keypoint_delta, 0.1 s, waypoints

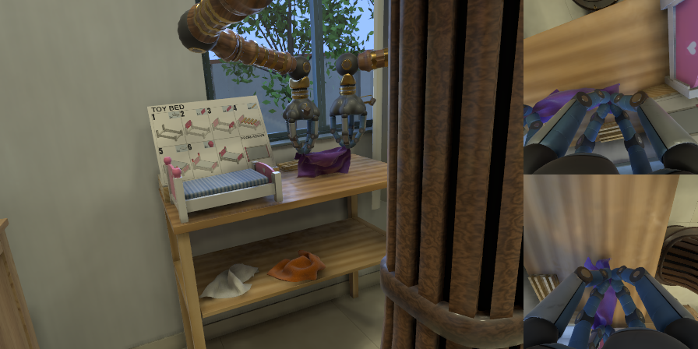R 306 262 1318, 0 100 0, -41 0 -91, 2, tips 0 -10 178, 11 2 178, 0 11 178, -16 1 178. L 129 259 1272, 0 100 0, -65 0 -76, 6, tips 0 12 179, 14 0 180, 1 -13 178, -10 0 179. Base. Camera 1144, -2 26 97, 100 8 0

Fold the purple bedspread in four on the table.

R505480512498501495502501504t500520487i472498479m500471479r526499482 L504482504504500502495500498t500479486i466501477m500527482r528500480 B500500500
